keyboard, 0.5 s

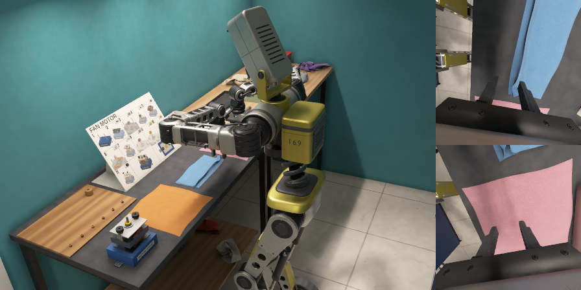R 38 904 1767, -1 100 1, -87 -1 49, 45. L -55 905 1595, -1 100 0, -87 -1 49, 43. Base. Camera 970, -3 47 88, 100 7 0

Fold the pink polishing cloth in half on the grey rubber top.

R> d74 f2 w53 z4 L> d72 f3 w53 z5
